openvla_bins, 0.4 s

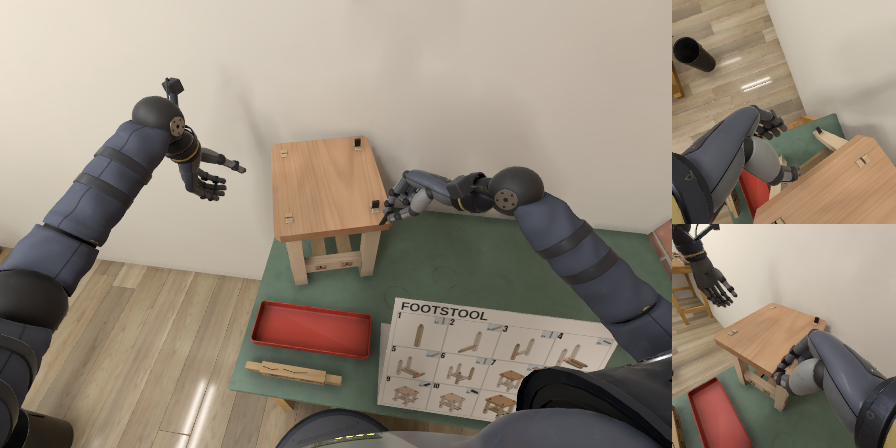R 108 -23 621, -54 57 62, -37 -82 43, 0, tips 15 38 124, 17 54 125, 6 45 63, -10 42 56, -22 42 51. L -239 -108 711, 63 19 75, 76 -32 -56, 58, tips 15 -10 124, 21 -84 125, 4 -83 125, -12 -84 122, -28 -86 110. Base. Head -14 54. Camera 841, 0 -59 -80

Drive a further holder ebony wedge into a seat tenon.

60 112 129 123 149 132 0 128 128 128 128 128 128 128 128 128 128 128 128 128 128 128 128 128 128 128 128 128 154 128 128 128 128 128 128 128 128 128 128 128 128 128 128 128 128 128 128 128 128
